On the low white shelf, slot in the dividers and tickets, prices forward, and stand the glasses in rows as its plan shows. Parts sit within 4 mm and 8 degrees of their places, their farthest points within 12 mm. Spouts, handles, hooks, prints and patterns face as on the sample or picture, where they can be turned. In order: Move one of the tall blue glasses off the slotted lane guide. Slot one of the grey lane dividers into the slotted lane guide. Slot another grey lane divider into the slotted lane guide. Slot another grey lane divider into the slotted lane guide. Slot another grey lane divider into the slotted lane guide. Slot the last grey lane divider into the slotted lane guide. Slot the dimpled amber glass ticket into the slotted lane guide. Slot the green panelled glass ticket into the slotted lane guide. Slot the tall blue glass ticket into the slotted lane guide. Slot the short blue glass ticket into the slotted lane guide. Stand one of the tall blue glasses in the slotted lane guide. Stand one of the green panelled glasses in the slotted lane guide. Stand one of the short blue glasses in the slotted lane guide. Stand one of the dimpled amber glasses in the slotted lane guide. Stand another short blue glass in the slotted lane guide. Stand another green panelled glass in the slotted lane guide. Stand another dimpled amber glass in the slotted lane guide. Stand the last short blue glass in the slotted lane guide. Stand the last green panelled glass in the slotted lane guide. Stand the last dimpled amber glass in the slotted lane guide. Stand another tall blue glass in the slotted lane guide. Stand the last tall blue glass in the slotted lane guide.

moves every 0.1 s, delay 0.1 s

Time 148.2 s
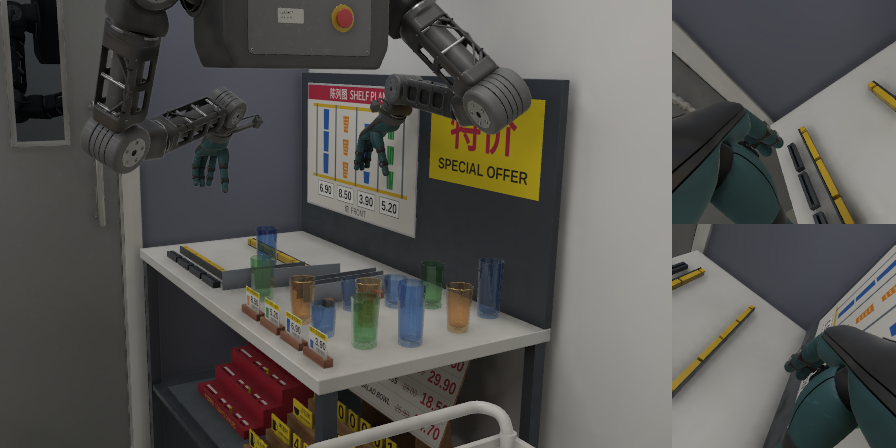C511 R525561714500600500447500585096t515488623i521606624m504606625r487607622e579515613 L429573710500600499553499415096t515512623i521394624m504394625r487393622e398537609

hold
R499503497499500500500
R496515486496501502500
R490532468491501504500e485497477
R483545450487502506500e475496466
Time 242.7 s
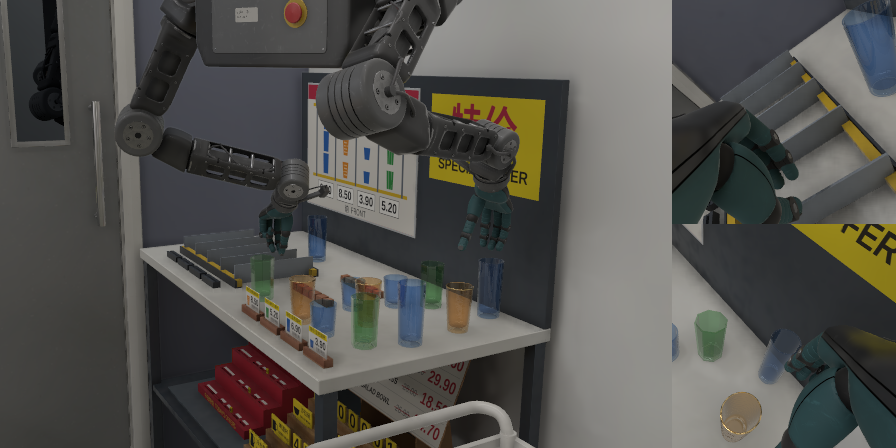C511 R570583604476597500555514582096t515488623i521606624m504606625r487607622e511512518 L467610700498600506551506414015t515468624i524438625m507438625r490459566e398534652

B512522545
B515527555
B519532564
B523535571
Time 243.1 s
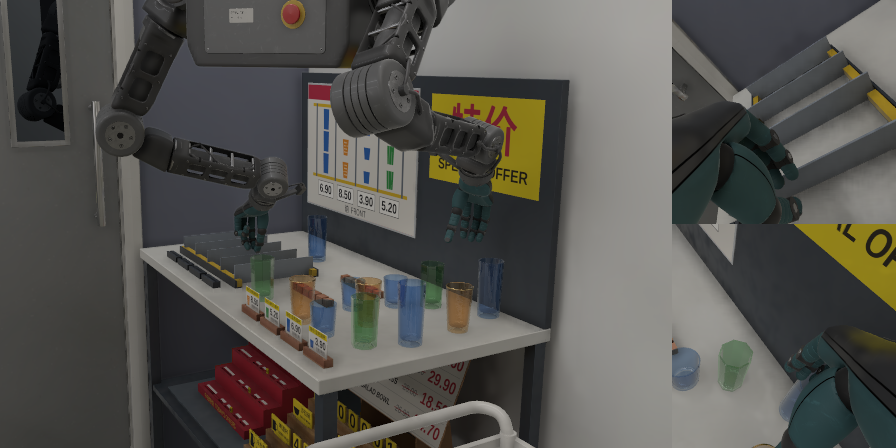C511 R564583624476597496544514589096t515488623i521606624m504606625r487607622e516512529 L449610705498600506562506421015t515468624i524438625m507438625r490459566e388534649

B527537578
B530537582
B533537585
B536536586
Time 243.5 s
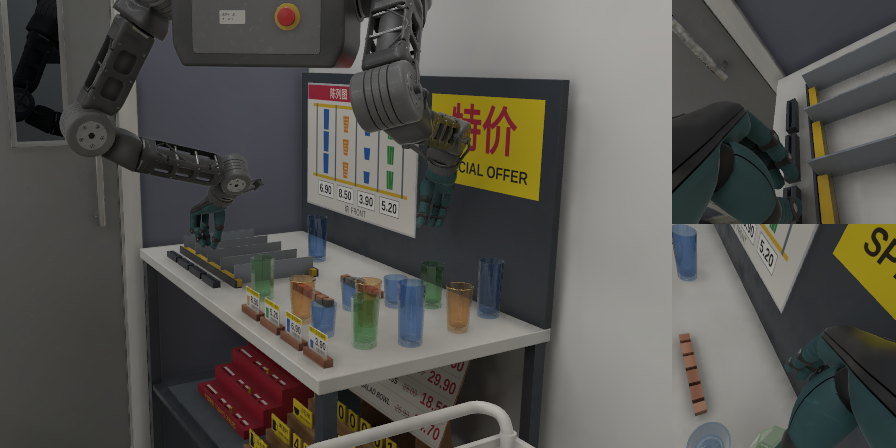C511 R550583658477597491524514596096t515488623i521606624m504606625r487607622e523512554 L420610713496600505577506437015t515468624i524438625m507438625r490459566e373534645

B538534586
B539530584
B538526580
B537522574
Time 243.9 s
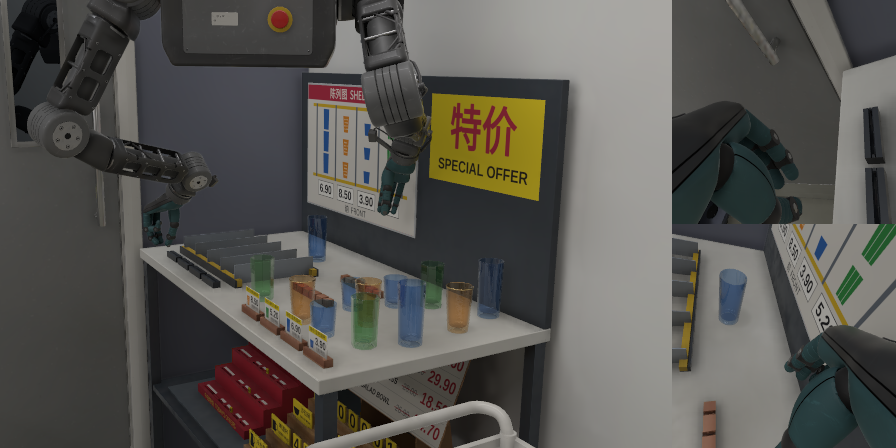C511 R529583693480597486500514599096t515488623i521606624m504606625r487607622e527512585 L390610716495600504590506457015t515468624i524438625m507438625r490459566e360534638

B534518567
B530514558
B525510549
B520507538
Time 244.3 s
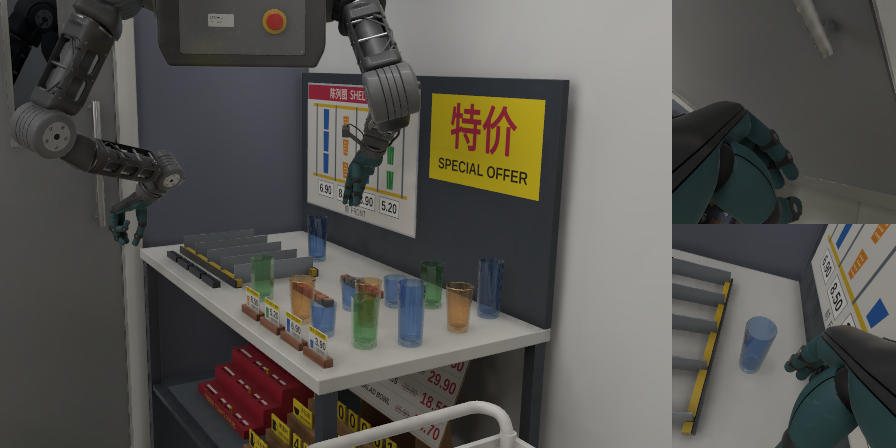C511 R512583718483597483482514597096t515488623i521606624m504606625r487607622e529512613 L371610715495600503596506473015t515468624i524438625m507438625r490459566e354534633

B514504527
B507502515
hold
hold
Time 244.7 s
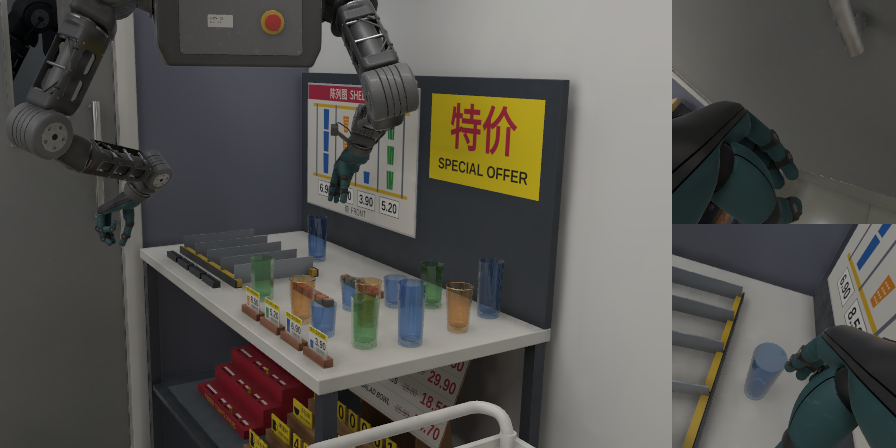C511 R505583726484597482476514596096t515488623i521606624m504606625r487607622e529512625 L364610714494600503598506480015t515468624i524438625m507438625r490459566e353534630

hold
hold
hold
hold
L505495496500503501500
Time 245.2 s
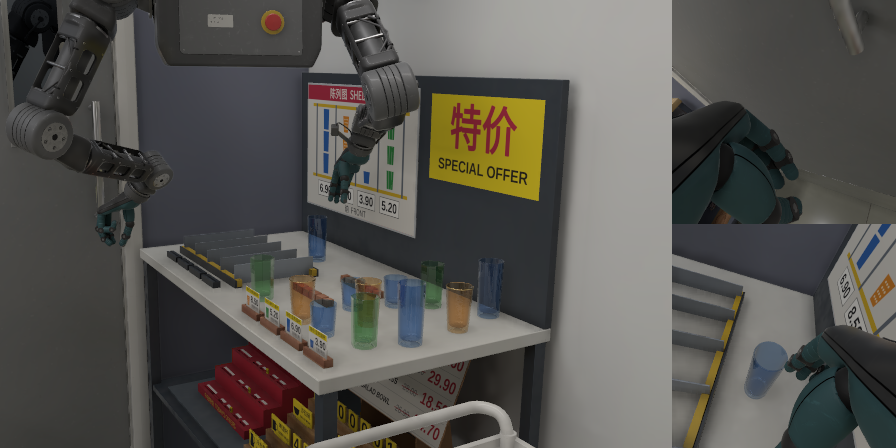C511 R505583726484597482476514596096t515488623i521606624m504606625r487607622e529512625 L365610714494600503598506480015t515468624i524438625m507438625r490459566e353534630

L510491491500507502500
L518490483500513503500
L524492479500517504500
L528495475500520504500
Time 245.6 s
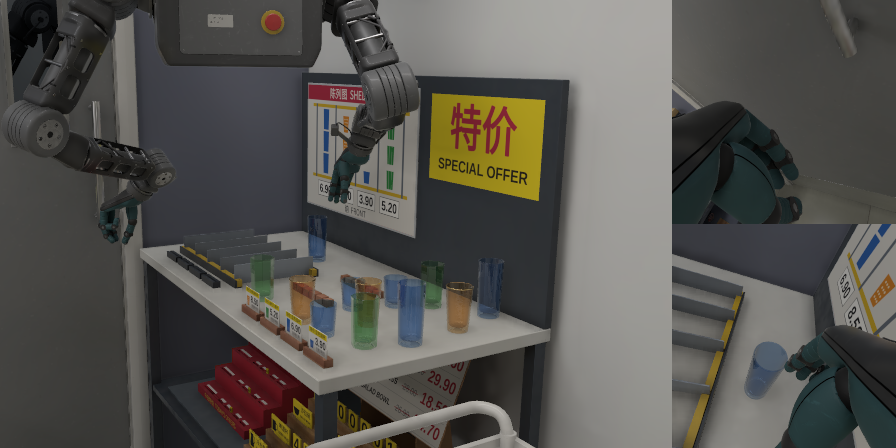C511 R505583726484597482476514596096t515488623i521606624m504606625r487607622e529512625 L368607711492600503595508471015t515468624i524438625m507438625r490459566e352532627

L529496475500521505500
L528497474500521505500
L528498475500520505500e492491492
L528499474500520504500
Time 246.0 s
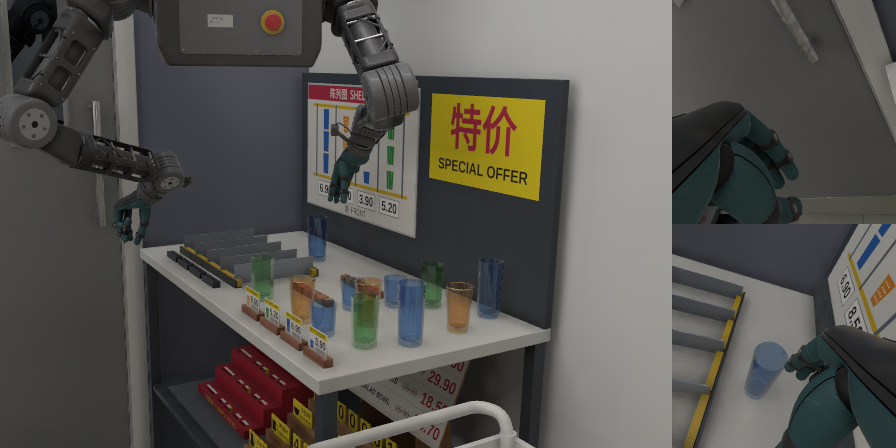C511 R505583726484597482476514596096t515488623i521606624m504606625r487607622e529512625 L379605701487599506583514446015t515468624i524438625m507438625r490459566e349528622

L528499475500520505500
L528500474500521505500
L529500474500521505500
L528500475500521504500
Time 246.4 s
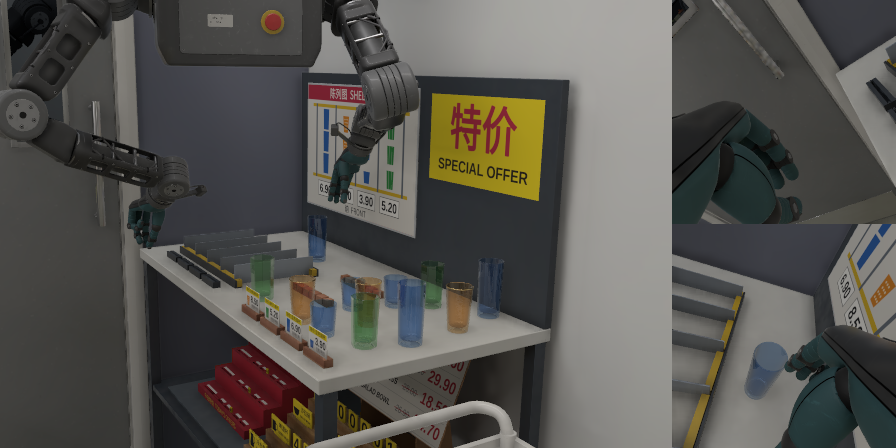C511 R505583726484597482476514596096t515488623i521606624m504606625r487607622e529512625 L390605691483598511563519425015t515468624i524438625m507438625r490459566e347525619

L528500475500520504500
L527501475500520505500
L528500474500520505500e499499498
L528500474500520505500
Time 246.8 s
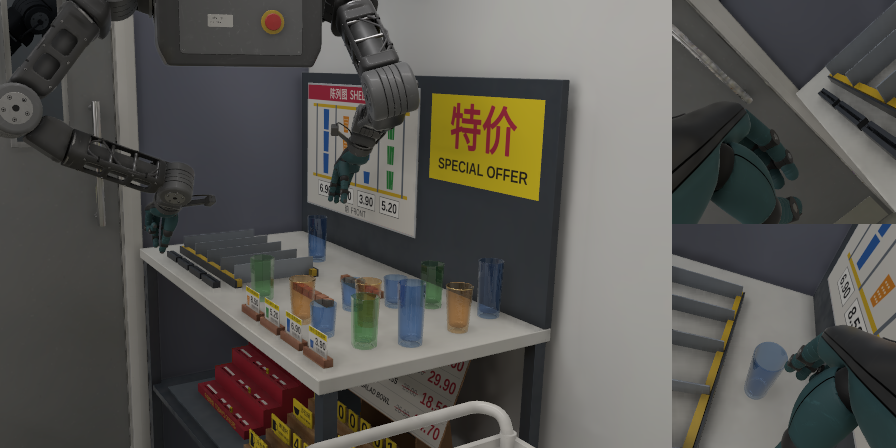C511 R505583726484597482476514596096t515488623i521606624m504606625r487607622e529512625 L401605681480597516538523410015t515468624i524438625m507438625r490459566e346523616

L527500475500520504500
L528501474500521504500
L528500474500521505500
L527500474500521505500
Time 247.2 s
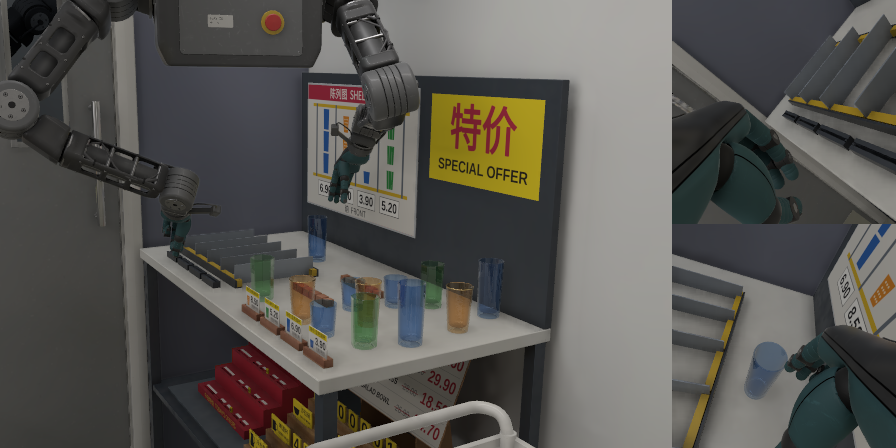C511 R505583726484597482476514596096t515488623i521606624m504606625r487607622e529512625 L412605671479595522510524404015t515468624i524438625m507438625r490459566e346523615

L527500475500520505500
L527501475500520505500
L528500475500520504500
L528500474499521504500
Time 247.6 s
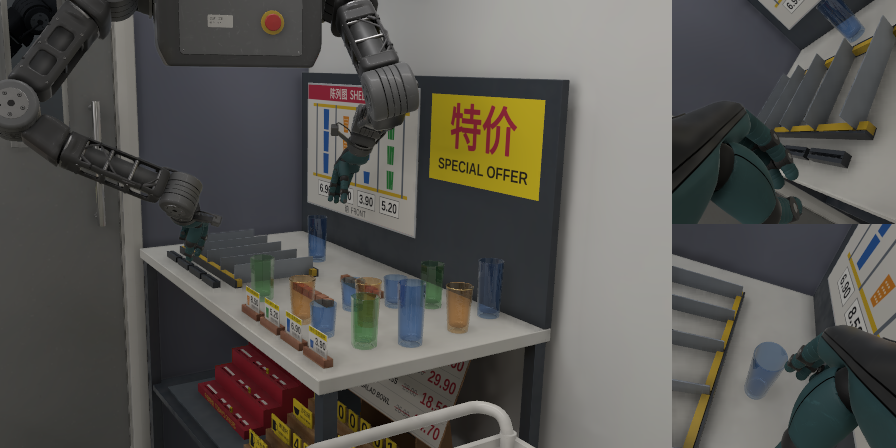C511 R505583726484597482476514596096t515488623i521606624m504606625r487607622e529512625 L423605661479594528481524405015t515468624i524438625m507438625r490459566e348523614

L526500475499521505500
L527501475500520505500e505504503
L527501475500520505500
L528502475500520504500
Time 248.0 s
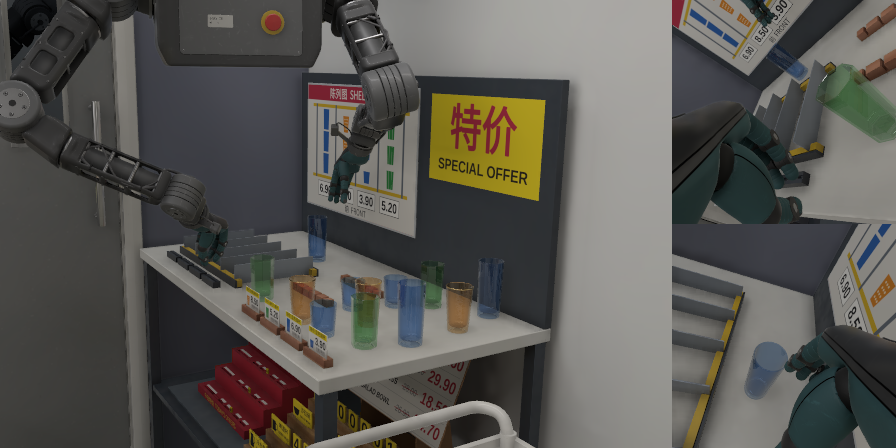C511 R505583726484597482476514596096t515488623i521606624m504606625r487607622e529512625 L434605651482593533453522414015t515468624i524438625m507438625r490459566e350524614

L527502475500521504500
L527503474500521505500
L527503475500520505500
L527505475499520505500
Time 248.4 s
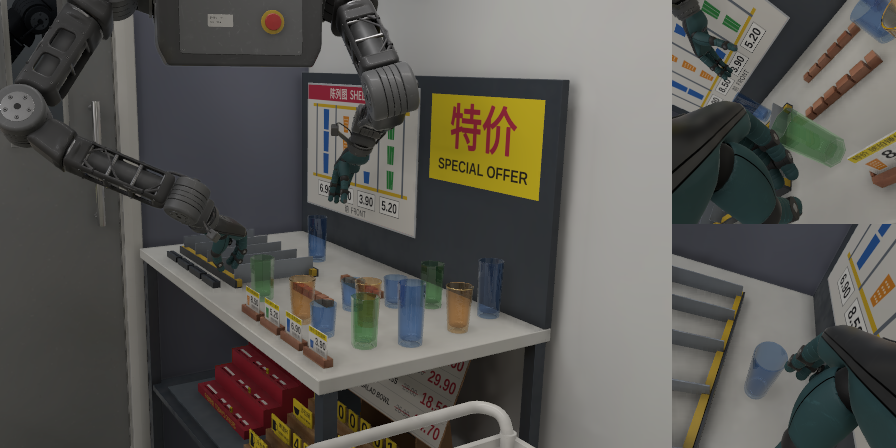C511 R505583726484597482476514596096t515488623i521606624m504606625r487607622e529512625 L445605641486591538430518431015t515468624i524438625m507438625r490459566e353526614

L525506477499519504500
L520509482499515503500
L513510487500510502500
L507507494500505501500
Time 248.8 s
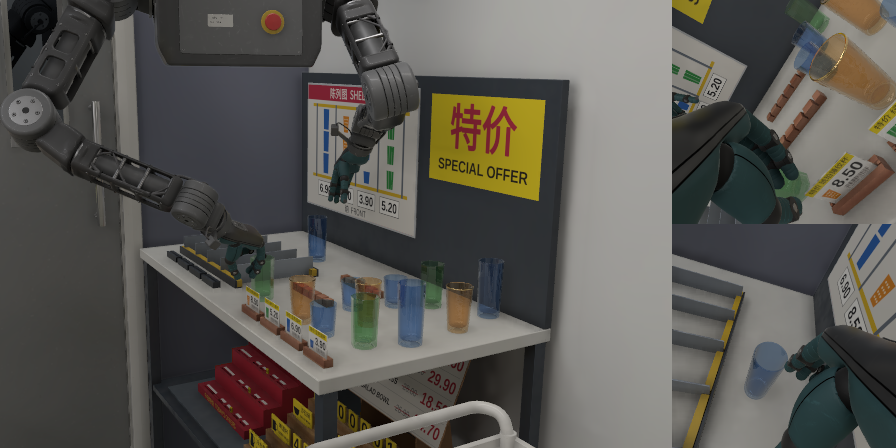C511 R505583726484597482476514596096t515488623i521606624m504606625r487607622e529512625 L456608632491591541414513451015t515468624i524438625m507438625r490459566e357528614

hold
hold
L500500500
hold
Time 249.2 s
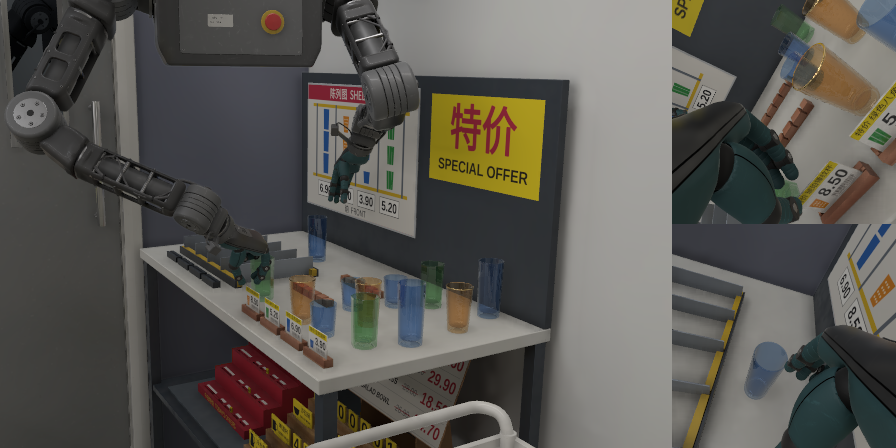C511 R505583726484597482476514596096t515488623i521606624m504606625r487607622e529512625 L457610631492591541412512455015t515468624i524438625m507438625r490459566e359529614

L500504502
L500511505499501500500
L499517509
L498519509
L499514507
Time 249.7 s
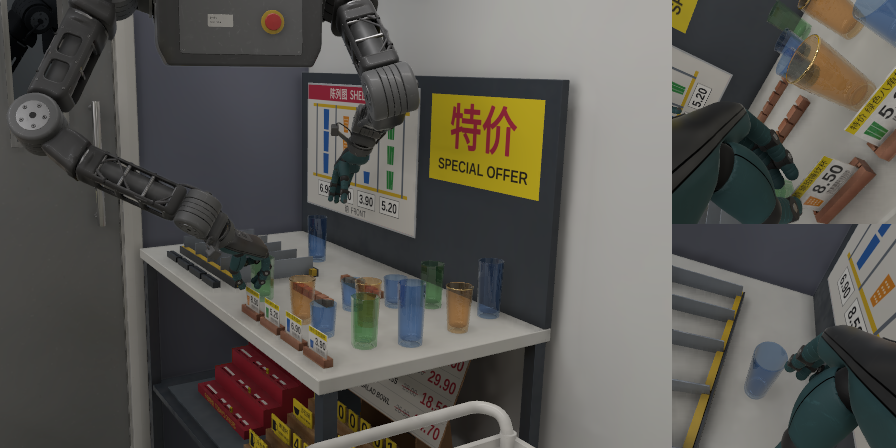C511 R505583726484597482476514596096t515488623i521606624m504606625r487607622e529512625 L457613632492591541411512456015t515468624i524438625m507438625r490459566e359530616

hold
L500502501
hold
Lt500497500i500505500m500505500
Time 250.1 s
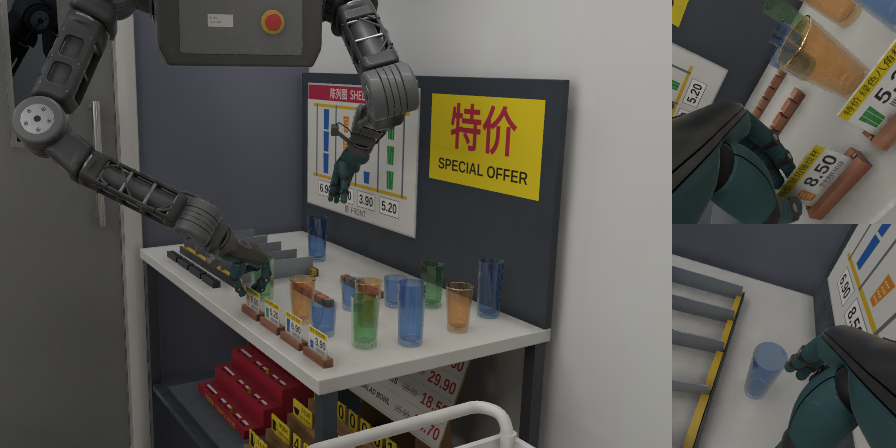C511 R505583726484597482476514596096t515488623i521606624m504606625r487607622e529512625 L457617634492591541411512456015t515468624i524438625m507438625r490459566e360531617

hold
Lt500497501i500506500m500505500
Lt500497501i500506500m500505500
Lt500496500i500506500m500505500
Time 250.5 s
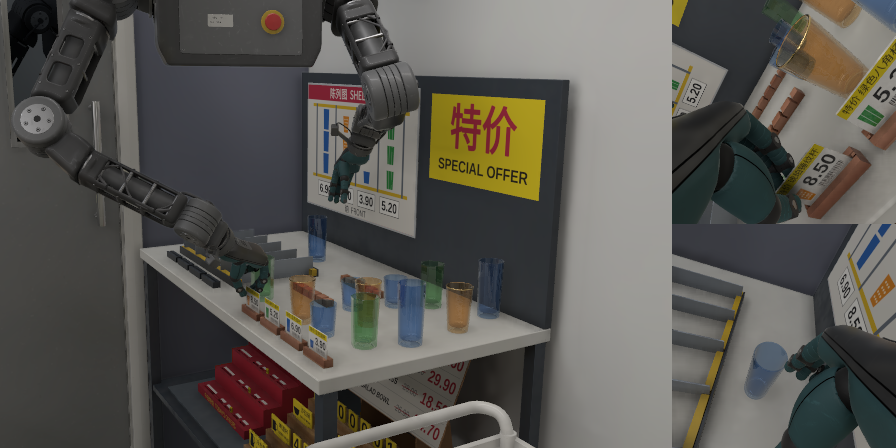C511 R505583726484597482476514596096t515488623i521606624m504606625r487607622e529512625 L457617634492591541411512456008t515466624i524443626m507443625r490459566e360531617

Lt500494500m500505500
L500496500t500494500
L500491500t500498499i499503499m499501499
L500486500t501494497i499505498m499503498r500500499
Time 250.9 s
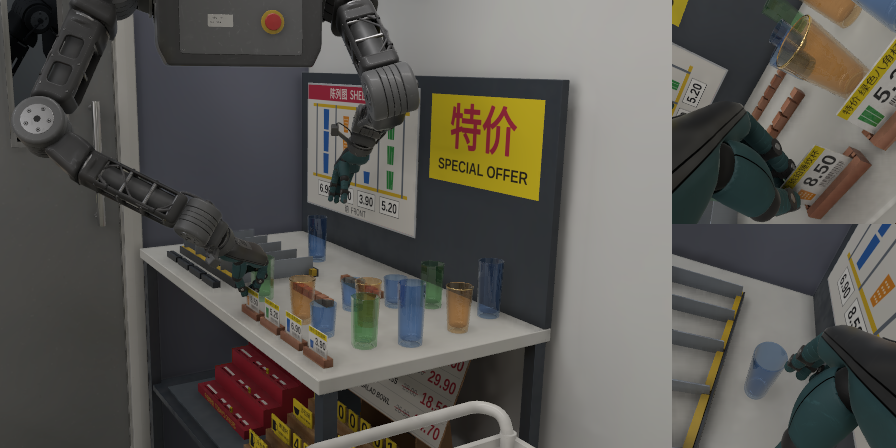C511 R505583726484597482476514596096t515488623i521606624m504606625r487607622e529512625 L457617634492591541411512456000t515462625i524448626m507448626r490459566e360531617

L500485500t501490496i498507497m499505497r500500497
L500488500t501488496
Lr500500497
Lr500500497
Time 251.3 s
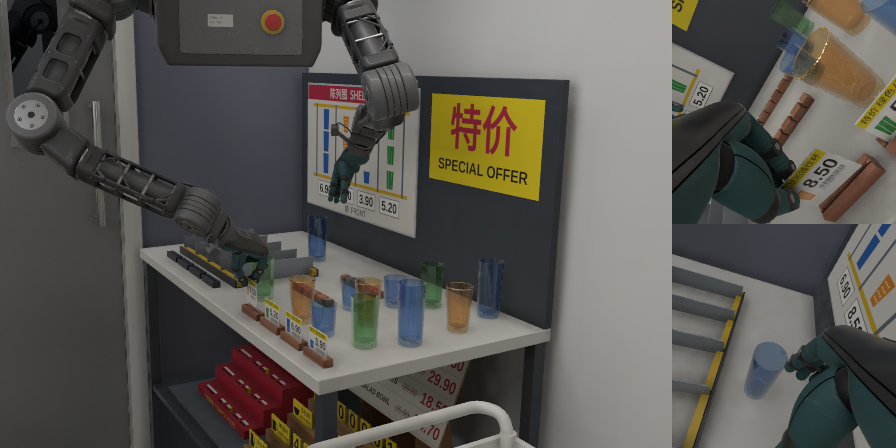C511 R505583726484597482476514596096t515488623i521606624m504606625r487607622e529512625 L457612634492591540411512456000t515462624i524450625m506448625r490459564e358529616

hold
Lr500500497
L500500500
Lr500499497
L498495503
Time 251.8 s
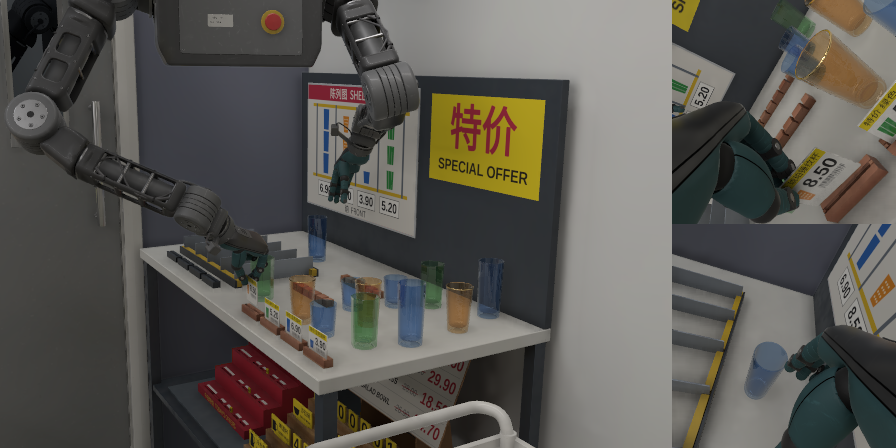C511 R505583726484597482476514596096t515488623i521606624m504606625r487607622e529512625 L457611634492591540411512456000t515461624i524450625m506448625r490459559e358529616

L495487508e490498503
L488482520500499500500r500499498
L480482535499499499500
L474486548498499499500
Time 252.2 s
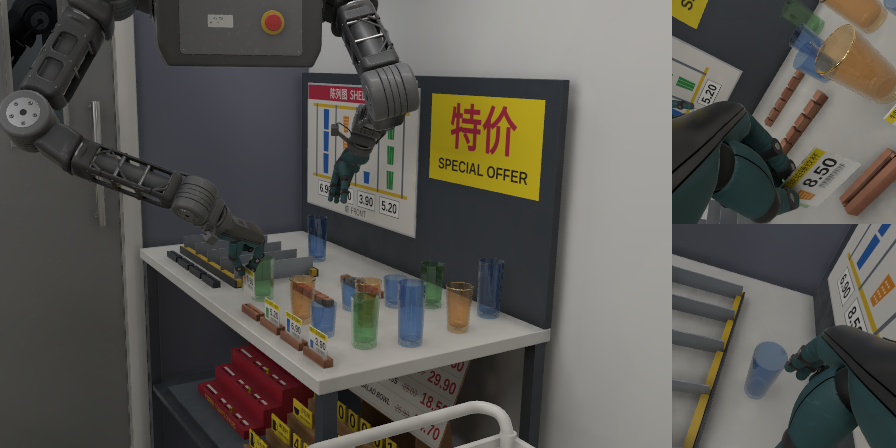C511 R505583726484597482476514596096t515488623i521606624m504606625r487607622e529512625 L454606639492591540412512455000t515461624i524450625m506448625r490458557e354528617

L471490553498499499500
L470494554e473492522
L470497554499498500500e475493525
L470499555499498500500
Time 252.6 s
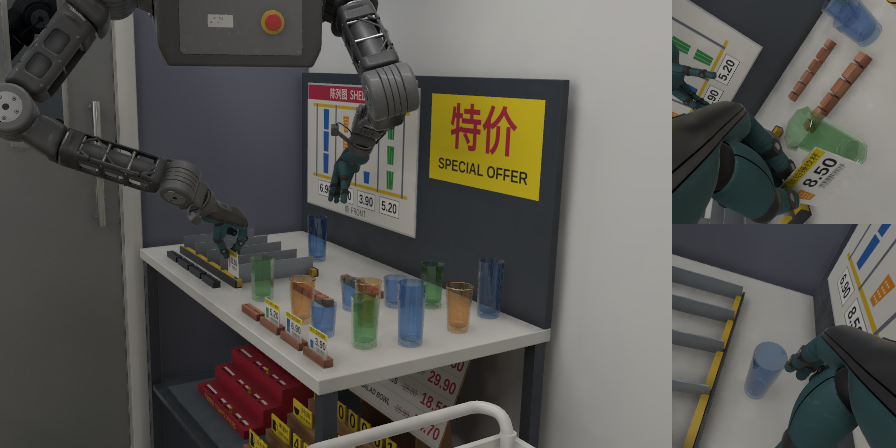C511 R505583726484597482476514596096t515488623i521606624m504606625r487607622e529512625 L443602660493592538412512454000t515461624i524450625m506448625r490458556e343525623

L470500555498498499500
L469500554498499499500
L470500555498499499500
L470501555e482492530
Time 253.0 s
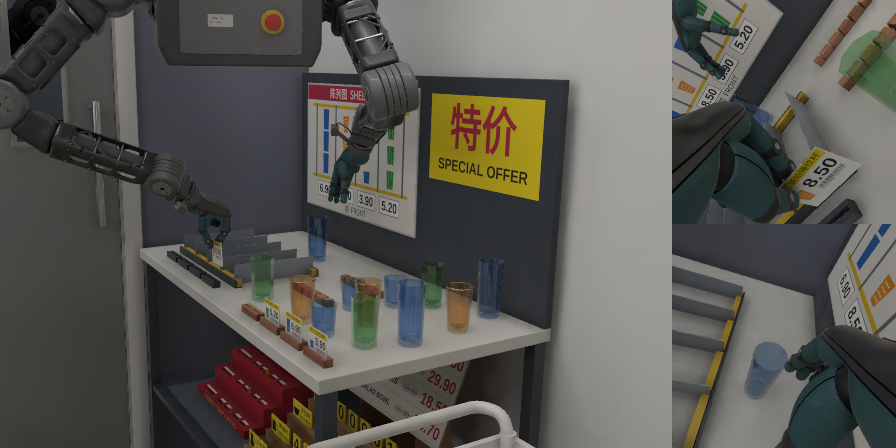C511 R505583726484597482476514596096t515488623i521606624m504606625r487607622e529512625 L430602681493593535413511451000t515461624i524450625m506448625r490458556e334521633

L470501554498499500500
L469502554498499500500
L470502554498498499500
L471503554
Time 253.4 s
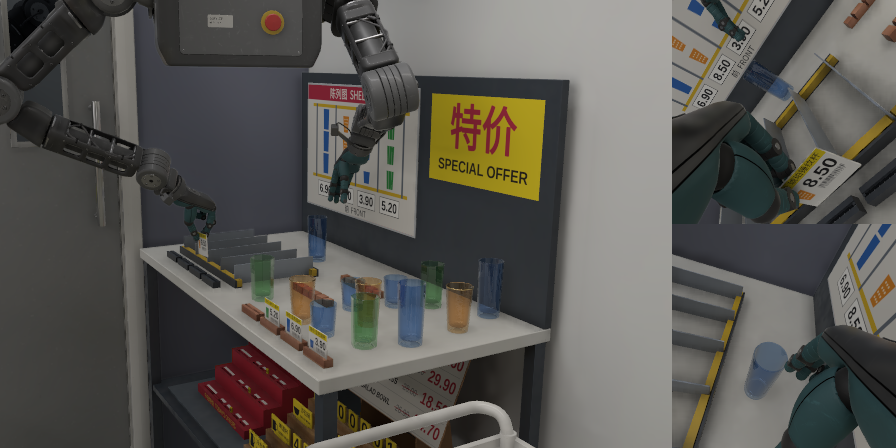C511 R505583726484597482476514596096t515488623i521606624m504606625r487607622e529512625 L418603703493594533414511450000t515461624i524450625m506448625r490458556e327518645

L470505554498499500500
L471508552498499500500
L474511547498499499500
L481515535
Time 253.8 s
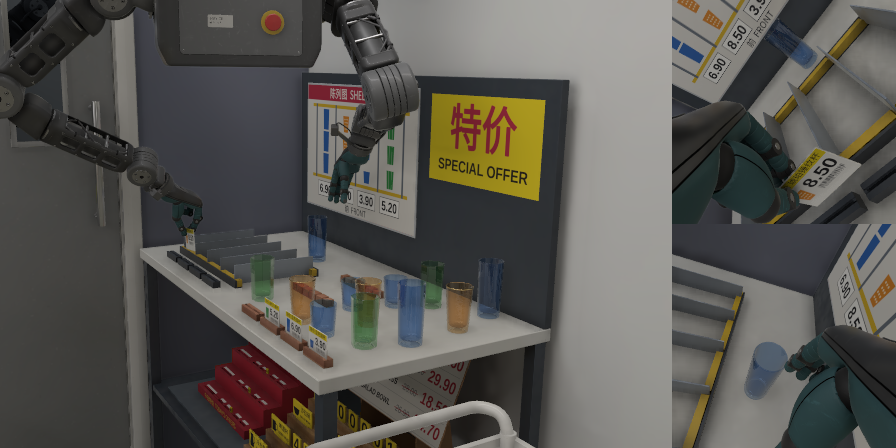C511 R505583726484597482476514596096t515488623i521606624m504606625r487607622e529512625 L406606724493595530415510448000t515461624i524450625m506448625r490458556e323514656

L489518521499499500500
L496516508
L499509501
hold
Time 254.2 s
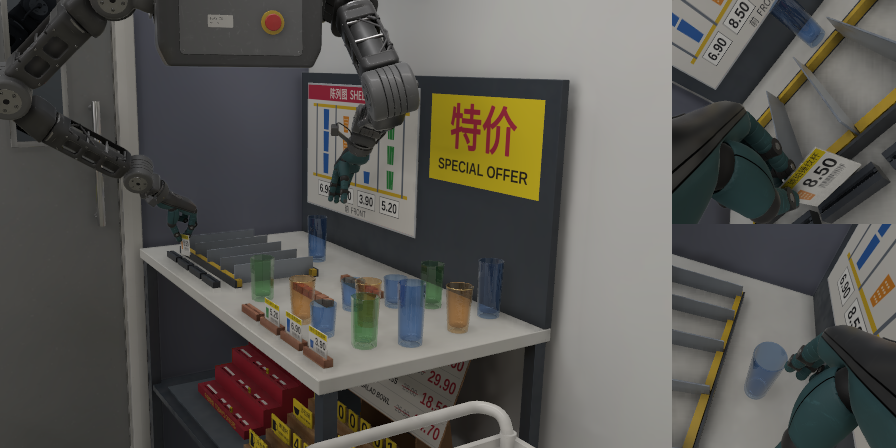C511 R505583726484597482476514596096t515488623i521606624m504606625r487607622e529512625 L402612732493595529416510447000t515461624i524450625m506448625r490458556e325515663

hold
hold
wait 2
L500503500
L500506500500501500500
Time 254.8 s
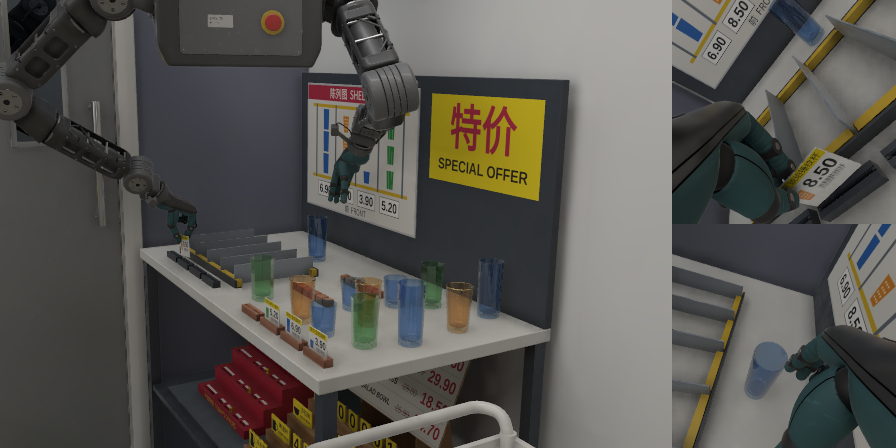C511 R505583726484597482476514596096t515488623i521606624m504606625r487607622e529512625 L402612731493595529416510447000t515461624i524450625m506448625r490458556e325516663

L501508500
L500507501
L500507501501500500500e503503501
L500506501502500501500
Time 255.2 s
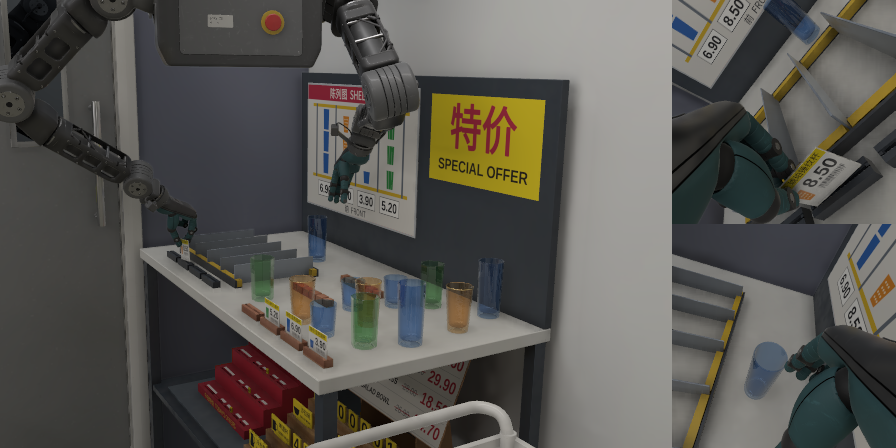C511 R505583726484597482476514596096t515488623i521606624m504606625r487607622e529512625 L402615732493595529415510448000t515461624i524450625m506448625r490458556e326517663

L501506499503500502500
L502505497505500503500
L503505495507500504500
L502504495507500504500
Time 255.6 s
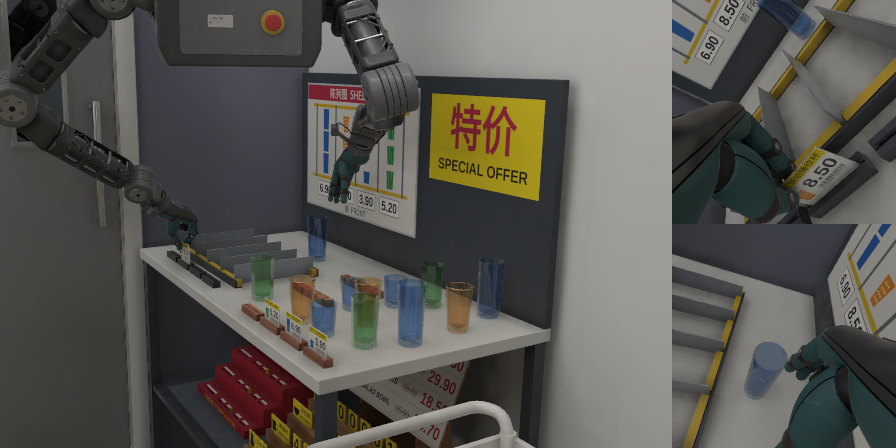C511 R505583726484597482476514596096t515488623i521606624m504606625r487607622e529512625 L402617731490593534415510448000t515461624i524450625m506448625r490458556e328519661

L501503497
L500501499502500501500
hold
hold
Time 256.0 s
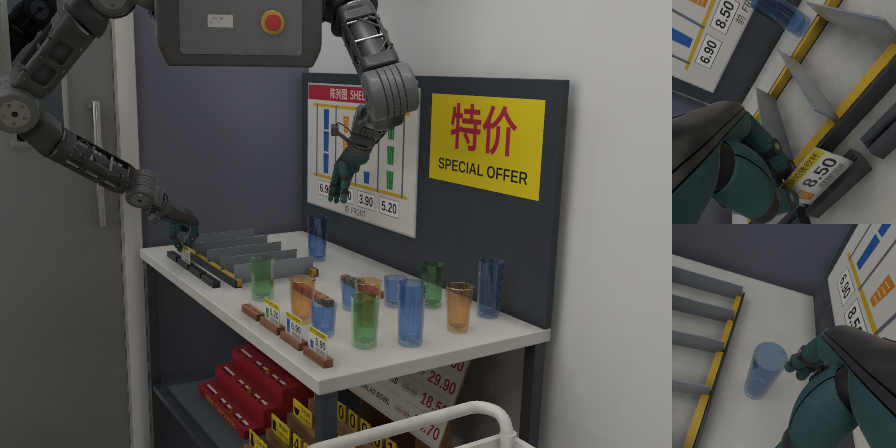C511 R505583726484597482476514596096t515488623i521606624m504606625r487607622e529512625 L403618731488591539415510449000t514461624i524450625m506448625r490458556e331522655

hold
Lt501494498i499502499m500503498
Lt499500500i500501500m500501500
Lt500502500i500498500m500498500
Lt500504500i500496500m500495500
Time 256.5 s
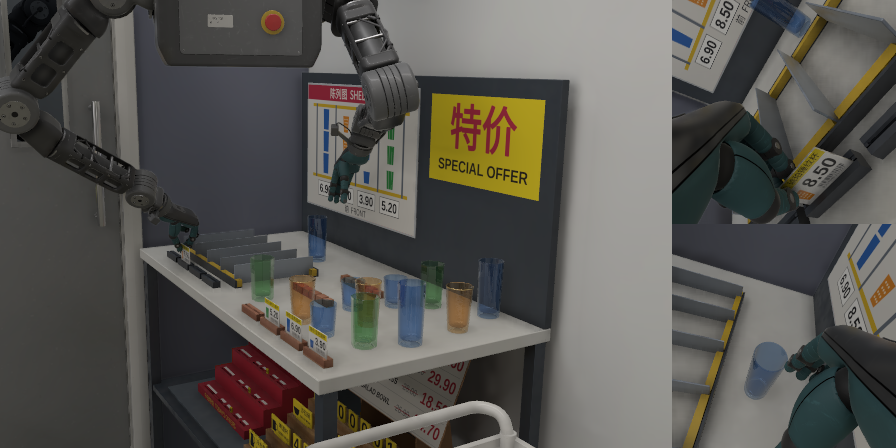C511 R505583726484597482476514596096t515488623i521606624m504606625r487607622e529512625 L403618730488591539415510449000t514462624i524449625m506448625r490458556e331522655

Lt501507500i501488501m500491500r500501502
Lt501506500i500490500r500501505
Lt501502500i500494500r500501506
Lr500501506
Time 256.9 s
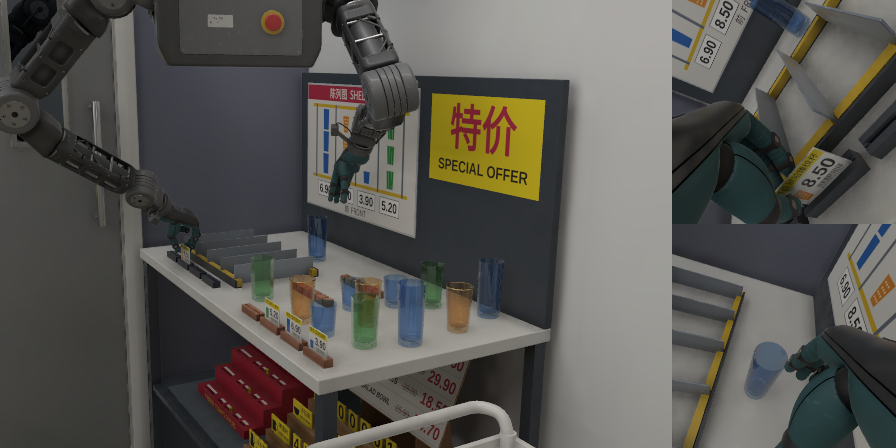C511 R505583726484597482476514596096t515488623i521606624m504606625r487607622e529512625 L403618730488591539415510449014t515468624i524440626m506440625r490459558e331523655

L501495500r500501505
L501486498
L505479490499500499500r500500502
L512479476498500498500
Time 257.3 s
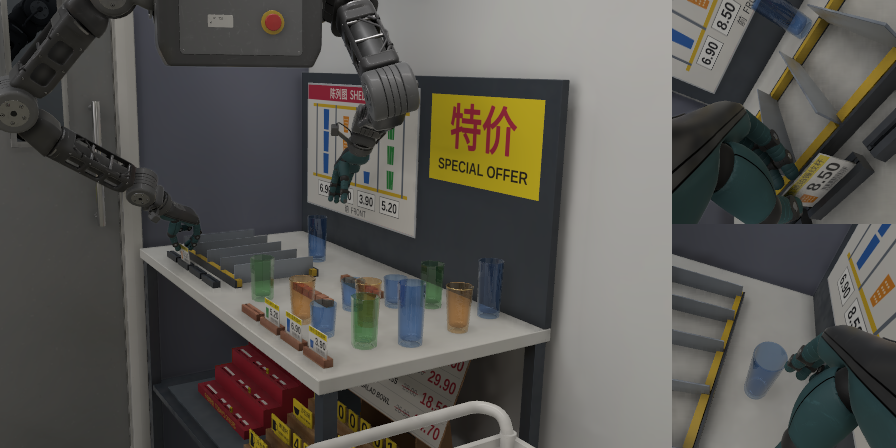C511 R505583726484597482476514596096t515488623i521606624m504606625r487607622e529512625 L403616730488591539415510449015t515468624i524438626m506439625r490460565e330521655

L520483462497501497500
L525488453497501496500
L527491449497501496500
L529493447496501496500
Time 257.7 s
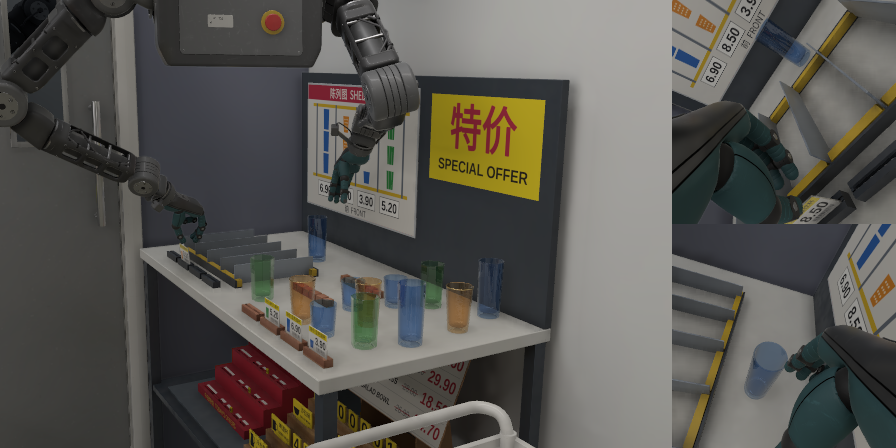C511 R505583726484597482476514596096t515488623i521606624m504606625r487607622e529512625 L410608717491593536415512449015t515468624i524438626m506439625r490460566e327519649

L529495447496501496500e506501475
L528496448496501496500e507501476
L528497447496501496500e509502474
L528498447496501495500e510502473
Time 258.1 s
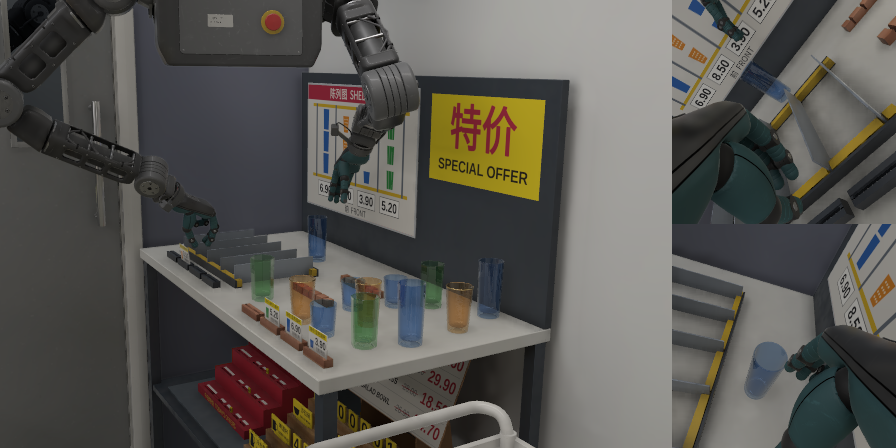C511 R505583726484597482476514596096t515488623i521606624m504606625r487607622e529512625 L422606696497595531415514450015t515468624i524438626m506439625r490460566e330519638

L528498447496501495500e512501473
L528498447496501496500e513501474
L529498447496501496500e514501474
L529498447496501496500e515500474
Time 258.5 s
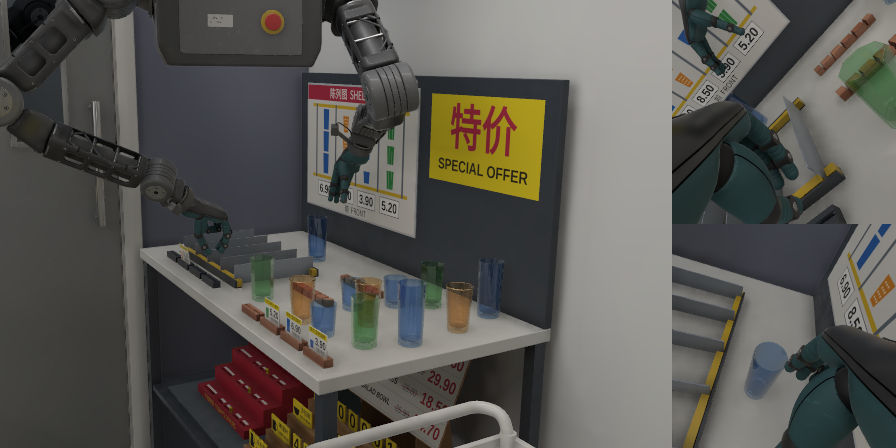C511 R505583726484597482476514596096t515488623i521606624m504606625r487607622e529512625 L433605675503596526415516450015t515468624i524438626m506439625r490460566e334520627

L528497447496501495500e515499474
L528498447496501495500e516499475
L528498447497501496500e517499477
L528498447496501496500e518499478
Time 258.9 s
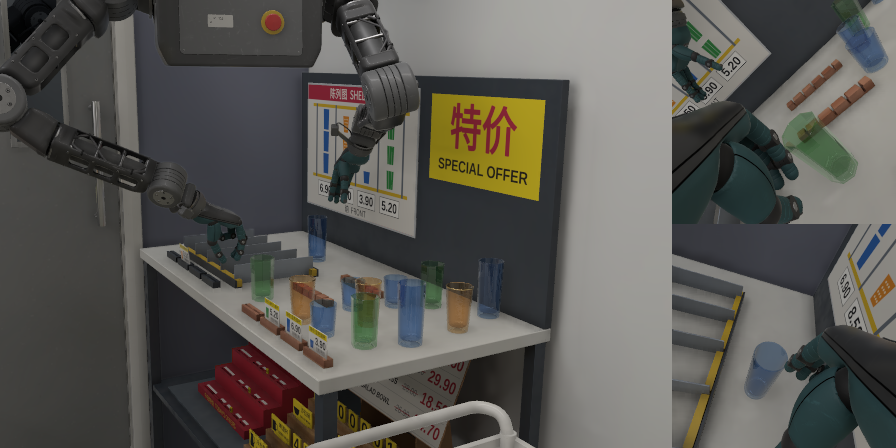C511 R505583726484597482476514596096t515488623i521606624m504606625r487607622e529512625 L445604653510597521415519450015t515468624i524438626m506439625r490460566e341520617

L528499447496501496500e519499480
L528501447496501496500
L528503448496502496500
L527506449496502495500
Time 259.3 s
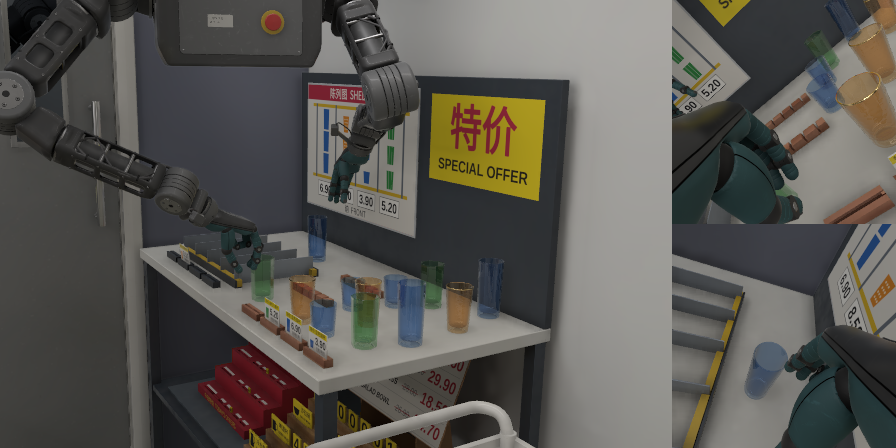C511 R505583726484597482476514596096t515488623i521606624m504606625r487607622e529512625 L457604632515598516416521450015t515468624i524438626m506439625r490460566e348519609

L523510457497501496500
L516513469498500497500
L509512483
hold
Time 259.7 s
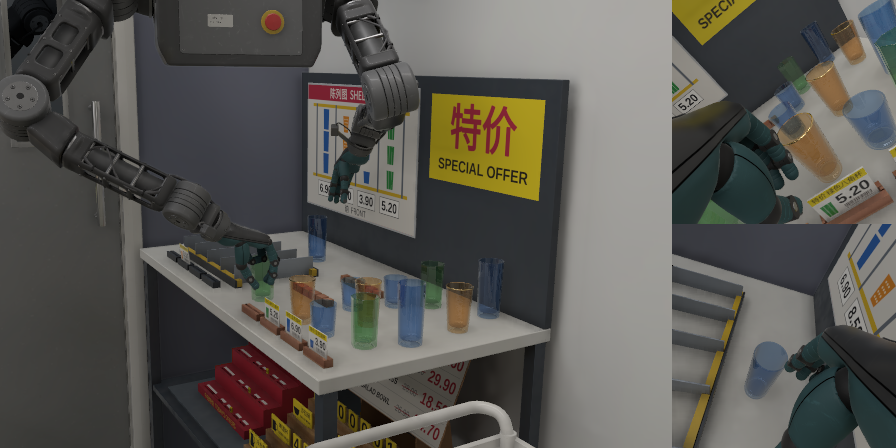C511 R505583726484597482476514596096t515488623i521606624m504606625r487607622e529512625 L466607615521597512416524450015t515468624i524438626m506439625r490460566e357522605

L500502499
hold
hold
L502508502499501500500
L504516503
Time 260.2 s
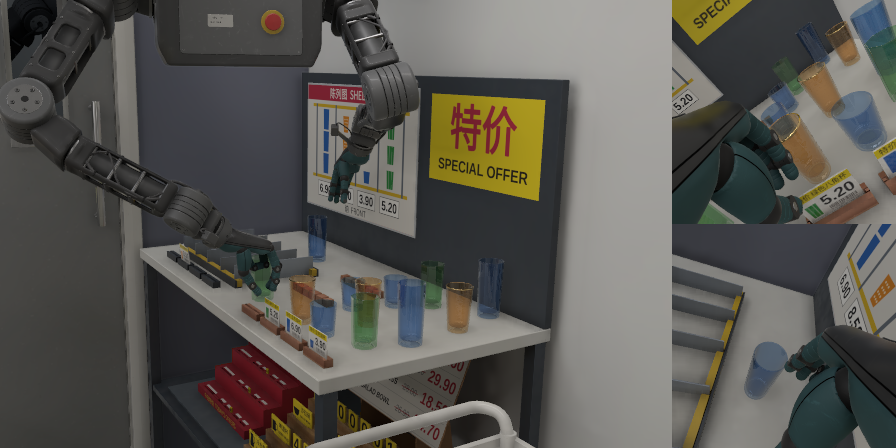C511 R505583726484597482476514596096t515488623i521606624m504606625r487607622e529512625 L467609613521597512417524450015t515468624i524438626m506439625r490460566e358523606

L505521504
L504518502
L502512501
hold
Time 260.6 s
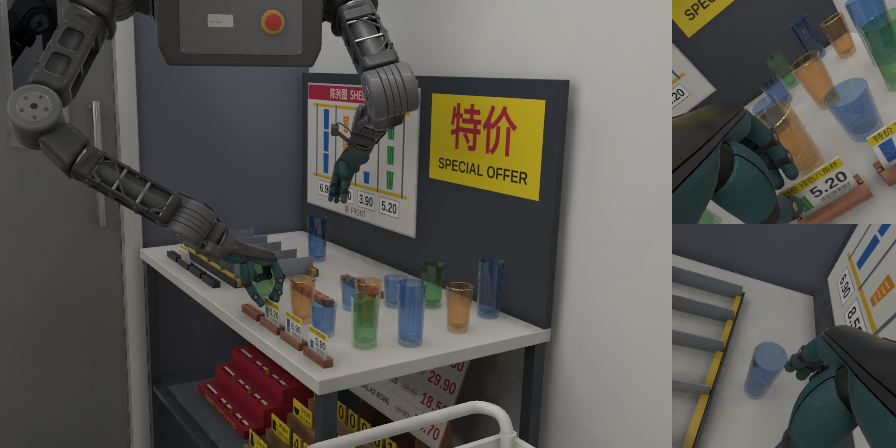C511 R505583726484597482476514596096t515488623i521606624m504606625r487607622e529512625 L468616614521597511416524451015t515468624i524438626m506439625r490460566e362526608

hold
Lt500495500i500506500m500505500
hold
Lt500495500i500506500m500505500
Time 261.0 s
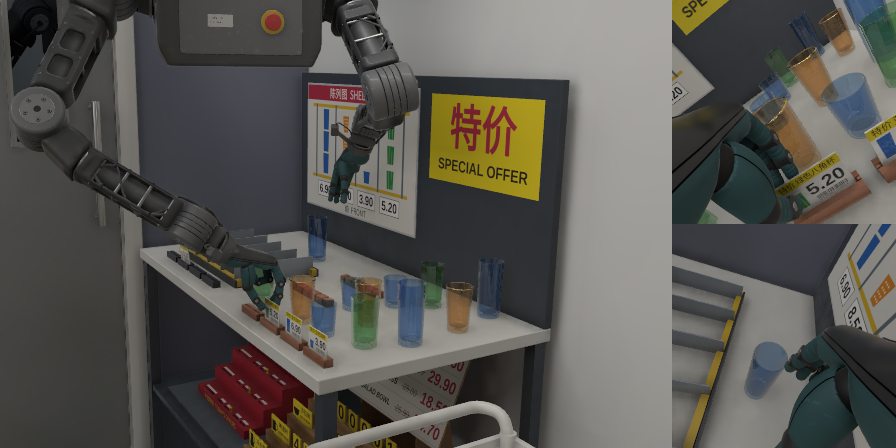C511 R505583726484597482476514596096t515488623i521606624m504606625r487607622e529512625 L469617614521597511416524451013t515467624i524439626m506440625r490460566e362527609

Lt500496500i500506500m500505500
Lt500496500i500506500m500505500
Lt500496500m500505500
Lt500498499i499503499m500501499
